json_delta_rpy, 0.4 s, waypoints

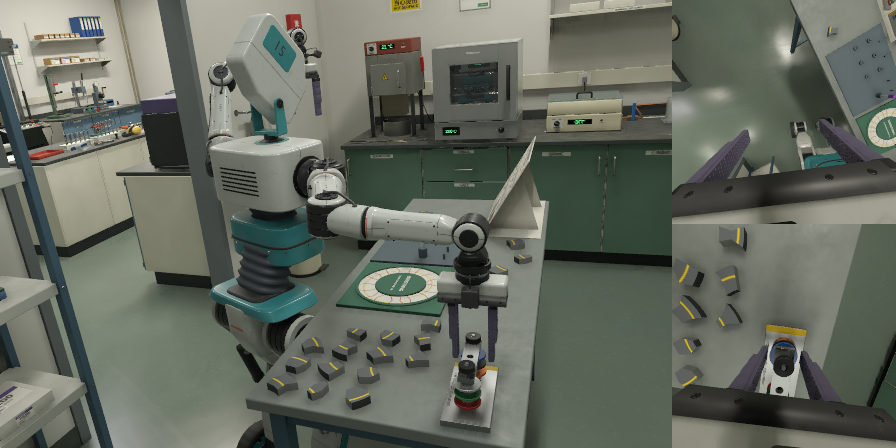R -83 -740 895, 0 0 -100, 39 -92 0, 58. L 437 243 1277, 0 0 -100, 0 -100 0, 128. Base. Camera -918 -1236 1519, 66 67 -32, 69 -72 -10

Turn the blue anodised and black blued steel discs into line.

{"right": {"position": {"x": 0.2, "y": -0.6, "z": 0.0}, "rotation": {"roll": -0.3, "pitch": 0.3, "yaw": 0.0}, "grip": 0.33}, "left": {"position": {"x": 0.0, "y": 0.1, "z": 0.0}}}
